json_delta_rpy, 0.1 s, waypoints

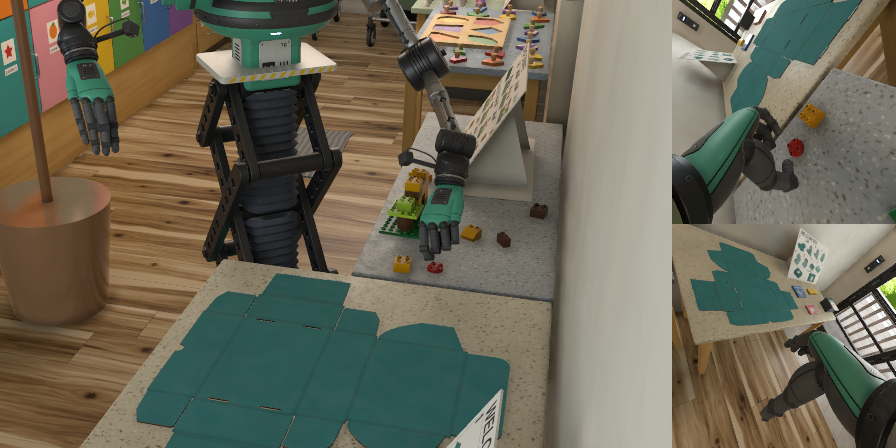R 330 -460 266, 0 0 -100, 100 0 0, 96, tips 15 -12 123, 21 106 124, 4 106 125, -13 107 122, -28 104 102. L 602 99 29, 14 9 -99, -60 80 -1, 26, tips 16 -18 106, 16 -75 108, 6 -43 74, -10 -40 66, -21 -39 60. Base. Camera 1891 -763 843, -81 40 -44, 44 90 2

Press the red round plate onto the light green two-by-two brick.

{"right": {"position": {"x": 0.1, "y": 0.0, "z": -0.4}}, "left": {"position": {"x": 3.8, "y": -3.0, "z": -27.5}, "rotation": {"roll": -0.3, "pitch": 0.1, "yaw": -0.1}, "thumb": {"thumb_x": -0.1, "thumb_y": 0.2, "thumb_z": -0.1}, "index": {"index_x": -0.2, "index_y": 0.4, "index_z": -0.6}, "middle": {"middle_x": 0.0, "middle_y": 0.0, "middle_z": 0.4}, "ring": {"ring_x": -0.4, "ring_y": 0.1, "ring_z": 0.6}, "little": {"little_x": 0.2, "little_y": 0.0, "little_z": 0.4}}, "base": {"forward": 0.0, "left": 0.1, "turn_left": -0.1}}
